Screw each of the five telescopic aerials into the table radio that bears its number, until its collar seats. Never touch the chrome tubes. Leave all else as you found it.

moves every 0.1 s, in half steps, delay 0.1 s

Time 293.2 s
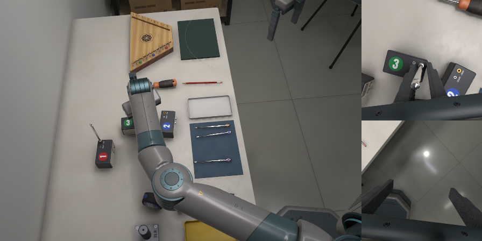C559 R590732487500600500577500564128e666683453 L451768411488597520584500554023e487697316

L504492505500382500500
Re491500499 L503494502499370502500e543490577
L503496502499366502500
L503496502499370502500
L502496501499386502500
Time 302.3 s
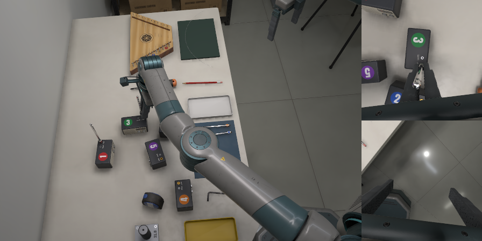C559 R590732487500600500577500564128e666683453 L451766413477597494475500597010e499695336

L499508490501630498500e440504414
L499508490499638497500e450508421
L499508490498638499500e463514437
L498508492498634499500e475516455
L498508492500610500500
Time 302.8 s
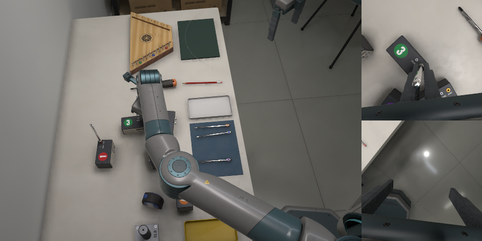C559 R590732487500600500577500564128e666683453 L451767412480597513553500585010e489695321

L499508494500568500500
hold
L501508496497512501500
hold
hold
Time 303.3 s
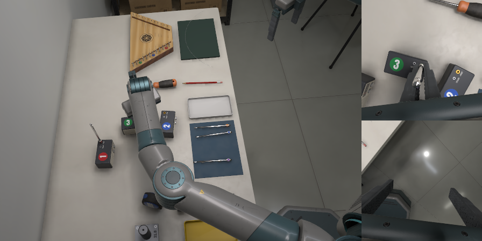C559 R590732487500600500577500564128e666684453 L451767411488597521586500550010e487696316

hold
L501508496498500499513
hold
hold
hold
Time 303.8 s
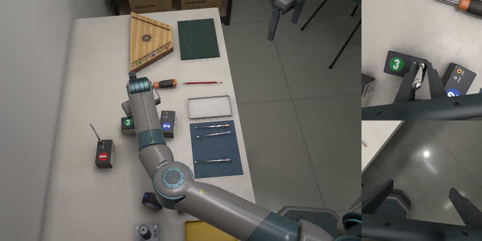C559 R589732487500600500577500564128e666684453 L451768411489597520587500550023e487697317

L504494498502494501500
L504492498500462500500
L504490501500424500500
L505490503500392500500
L505494503500378500500
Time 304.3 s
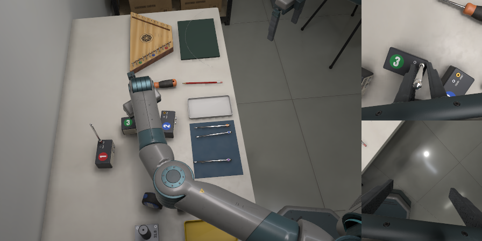C559 R590732487500600500577500564128e666683453 L451767411485597517572500570023e488696319

Re491500499 L503496502499372502500e548494580
L503496502499372502500
L501496503499378502500
L501496503499386502500
L503498499499408502500
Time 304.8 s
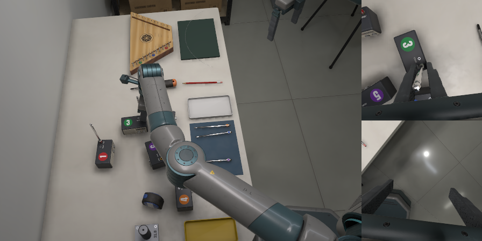C559 R590732487500600500577500564128e666683453 L451767413478597498492500600023e499695336

L505498496499442502500
L506498494501472503500
hold
L502498494502498501477
L502498494500500500500
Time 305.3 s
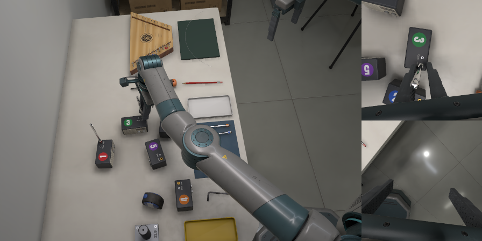C559 R590732487500600500577500564128e666683453 L451767413479597491460500591023e505696343

hold
hold
L502500494500514500500
L502504494500542500500
L501508491500576500500e446498437
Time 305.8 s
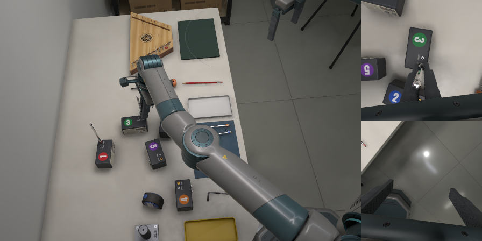C559 R590732487500600500577500564128e666683453 L451767413478597491463500593010e503696341

L501508491500606500500e436498419
L499508490501626498500e436500412
L499508490499636497500e446506418
L499508490498636499500e457510431
L498508492498632499500e472516448
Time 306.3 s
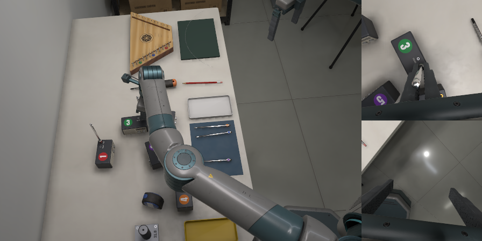C559 R590732487500600500577500564128e666683453 L451767412478597509539500592010e490695322

L498508492498620499500e483518464
L499508494500584500500
hold
L501508496
hold
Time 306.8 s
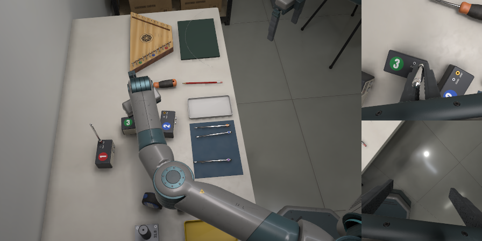C559 R590732487500600500577500564128e666683453 L451767411488597521586500551010e487696317

hold
L501508496498500499513
hold
hold
hold
hold
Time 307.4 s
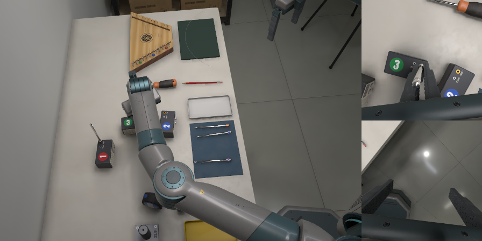C559 R590732487500600500577500564128e666683453 L451767411488597520587500550022e487696317

hold
hold
L504492498500476500500
L504490501500438500500
L505490503500404500500
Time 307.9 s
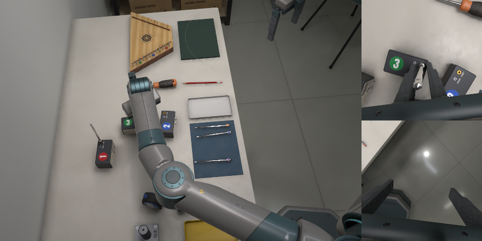C559 R590732487500600500577500564128e666683453 L451768411488597519583500556023e487697317

L505492503499384502500
L503494502499374502500e545494573
L503496502499372502500
L502496501499376502500
L503496502501384503500
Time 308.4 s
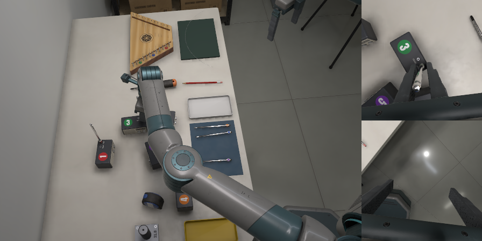C559 R590732487500600500577500564128e666683453 L451767412478597504516500599023e493695327

L503498499501396503500
L504498498499426502500
hold
hold
L502498494502496501477
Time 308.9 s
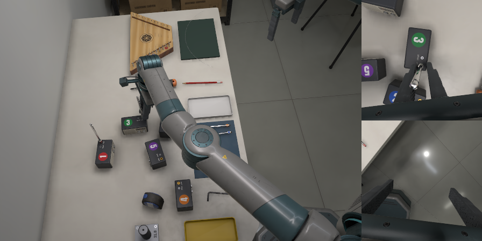C559 R590732487500600500577500564128e666683453 L451767413479597490460500591023e506697344

hold
hold
L503498495500500500500
L503498495500504500500
L502502494500528500500
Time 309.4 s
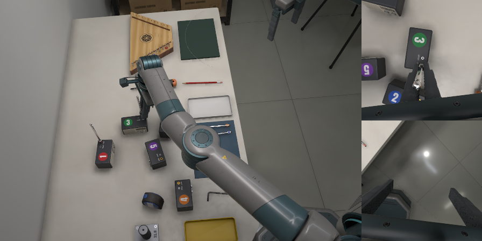C559 R590732487500600500577500564128e666683453 L451767413479597491460500591009e505697343

Re491500499 L503506492500558500500e459496453
L501508491500592500500e441494427
L502508489500616500500e437494415
L499508490500632500500e441500415
L499508490498638499500
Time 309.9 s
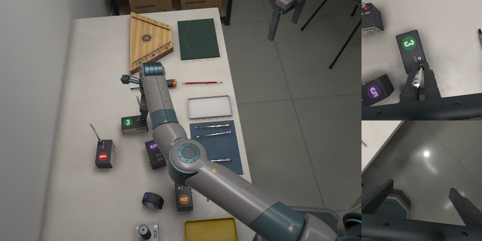C559 R590732487500600500577500564128e666683453 L451767413476597503511500599009e496695331

L499508490498636499500
L498508492498630499500
L498508492498602499500
L500508493498562499500
hold
